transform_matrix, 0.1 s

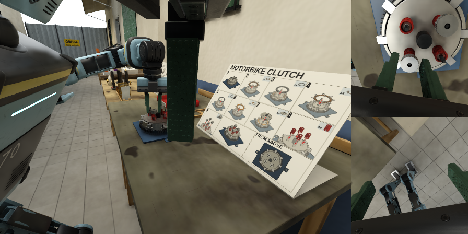R 398 -338 253, 0 0 -100, -35 -94 0, 110. L 440 216 99, -1 0 -100, 100 -10 -1, 32. Base. Camera 389 -398 307, 21 91 -36, 98 -22 1
right matrix: 0.935 -0.353 0.001 0.398 -0.353 -0.935 0.000 -0.338 0.001 0.000 -1.000 0.253; gripper: 0.110
left matrix: 0.098 0.995 -0.010 0.440 0.995 -0.098 0.005 0.216 0.004 -0.010 -1.000 0.099; gripper: 0.032
base: 0.000 0.000 0.000

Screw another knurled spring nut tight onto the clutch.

right matrix: 0.935 -0.354 0.000 0.398 -0.354 -0.935 0.000 -0.338 0.001 0.000 -1.000 0.253
left matrix: -0.016 1.000 -0.010 0.440 1.000 0.016 0.004 0.216 0.004 -0.010 -1.000 0.099
